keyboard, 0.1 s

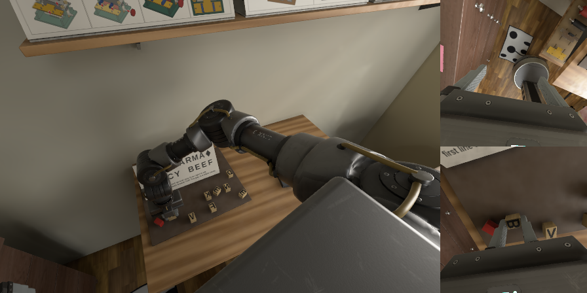R -190 712 300, 0 100 -1, 91 0 42, 29. L -483 540 9, 0 100 0, 82 0 57, 110. Base. Head -35 47. Camera 744, 0 73 68, 100 0 0

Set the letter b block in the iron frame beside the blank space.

R> r3 x8
